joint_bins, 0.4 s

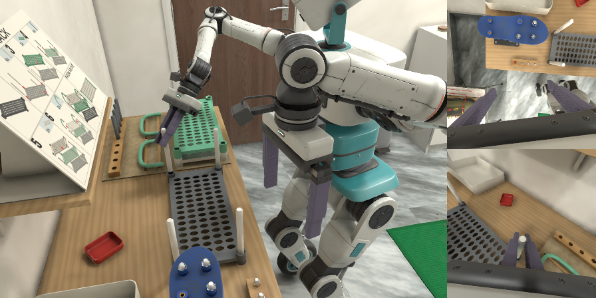R joints 115 58 -120 123 -123 45 60, 545 -181 171, 66 27 -71, 37 -93 0, 15. L joints 141 57 -118 83 -66 109 -157, 439 400 345, 0 0 -100, 0 -100 0, 128. Torso joints 337. Base. Camera 709 802 786, -29 -78 -56, -92 39 -5

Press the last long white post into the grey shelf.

114 129 128 127 110 124 136 0 128 128 128 128 128 128 128 255 128 128 128 128
